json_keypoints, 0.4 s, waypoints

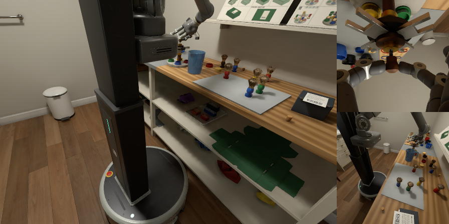R 594 375 1041, -10 71 -69, -99 -5 9, 20, tips 0 -24 157, 30 101 173, 0 19 160, -30 105 172. Base. Camera -310 -583 1226, 54 64 -55, 78 -63 3
{"arm": {"points": [606.2, 288.9, 1123.9, 614.6, 375.6, 1039.0, 574.4, 373.5, 1042.5], "thumb": [0.0, -24.5, 157.4], "index": [30.3, 100.9, 173.1], "middle": [0.0, 19.2, 160.2], "ring": [-30.3, 104.9, 172.2]}, "base": [0.0, 0.0, 0.000]}

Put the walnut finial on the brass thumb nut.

{"arm": {"points": [605.9, 288.5, 1120.3, 607.0, 374.9, 1036.0, 581.5, 373.5, 1038.2], "thumb": [0.0, -22.1, 156.6], "index": [30.3, 99.9, 174.1], "middle": [0.0, 13.2, 157.2], "ring": [-30.3, 110.7, 167.7]}, "base": [0.2, 0.0, 0.000]}
